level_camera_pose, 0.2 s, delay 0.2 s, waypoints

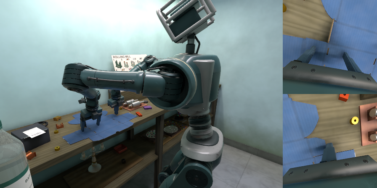R -177 432 1048, -6 97 23, 67 -14 73, 0. L -297 432 840, -20 96 19, 68 0 74, 89. Base. Camera 449, 0 27 96, 100 0 0
R456608512494597523567486573000 L426608460480596519568500574089 B500500500

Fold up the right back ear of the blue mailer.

R455609511494597524567486573000 L426611460480596518568500574090 B500499500
